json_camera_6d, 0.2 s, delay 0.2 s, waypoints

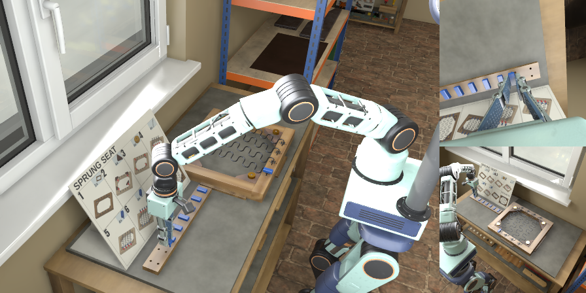R -154 258 1275, -6 80 60, -38 54 -75, 15. Base. Camera 1070, 5 -80 -60
{"arm": {"position": [-0.154, 0.258, 1.275], "rotation": [0.923, 0.273, -0.270, -0.379, 0.539, -0.752], "gripper": 0.015}, "base": [0.000, 0.000, 0.000]}

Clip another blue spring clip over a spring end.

{"arm": {"position": [-0.085, 0.198, 1.291], "rotation": [0.919, 0.276, -0.280, -0.389, 0.541, -0.745], "gripper": 0.008}, "base": [0.000, 0.000, 0.000]}
